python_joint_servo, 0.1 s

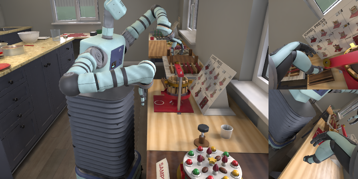R joints 36 86 -19 113 -86 100 79, 381 -303 198, -1 0 -100, -26 97 1, 44, tips 13 11 105, 20 67 106, 6 68 106. L joints 138 75 -109 130 -128 108 -97, 445 214 310, 0 1 -100, -75 -66 0, 44, tips 13 -11 104, 20 -67 105, 5 -68 105. Torso joints 205. Base. Camera 658 -1151 629, -33 86 -39, 94 35 -2
right.servo_j([0.636, 1.500, -0.335, 1.979, -1.504, 1.748, 1.385])
right.gripper.move(0.044)
right.move_thumb(0.013, 0.011, 0.105)
right.move_index(0.020, 0.067, 0.106)
right.move_middle(0.006, 0.068, 0.106)
left.servo_j([2.416, 1.305, -1.898, 2.265, -2.235, 1.881, -1.691])
left.gripper.move(0.044)
left.move_thumb(0.013, -0.011, 0.104)
left.move_index(0.020, -0.067, 0.105)
left.move_middle(0.005, -0.068, 0.105)
torso.move(0.205)
base.move(0.000, 0.000, 0.000)

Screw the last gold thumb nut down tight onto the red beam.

right.servo_j([0.640, 1.498, -0.335, 1.985, -1.507, 1.747, 1.392])
left.servo_j([2.415, 1.313, -1.899, 2.269, -2.237, 1.878, -1.693])
left.move_index(0.021, -0.067, 0.105)
left.move_middle(0.004, -0.068, 0.105)
base.move(-0.017, 0.038, -0.037)
